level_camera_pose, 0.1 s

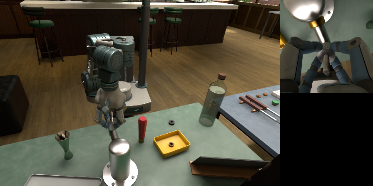R -90 458 490, 0 100 0, -71 0 70, 31, tips 0 -25 156, 25 0 157, 0 25 157, -25 0 157. Base. Camera 1556, 2 55 84, 100 -4 0
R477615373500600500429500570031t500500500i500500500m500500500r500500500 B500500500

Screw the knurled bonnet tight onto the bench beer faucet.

R477614373500600500429500570016t500519491i469501482m499468481r532501482
